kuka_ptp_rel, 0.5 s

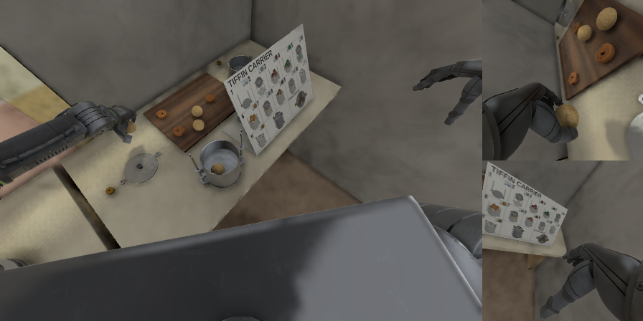R joints -65 63 93 127 90 -80 9, 322 -466 336, 0 0 -100, 100 0 0, 81, tips 13 -11 103, 18 89 104, 3 90 105, -11 90 102, -24 88 86. L joints 64 61 -84 100 36 -48 25, 578 314 107, 18 37 -91, -90 44 0, 27, tips 13 -12 105, 12 -65 106, 5 -37 57, -8 -35 51, -18 -34 46. Torso joints 766. Base. Camera 115 -12 616, 45 -8 -89, -17 -98 0

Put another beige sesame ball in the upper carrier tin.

R: PTP_REL {A1 0.01, A2 -0.04, A3 -0.02, A4 -0.05, A5 0.02, A6 0.02, A7 -0.08}
L: PTP_REL {A1 1.70, A2 0.75, A3 1.13, A4 7.25, A5 0.17, A6 -6.47, A7 1.97}
L: GRIP(11.2)
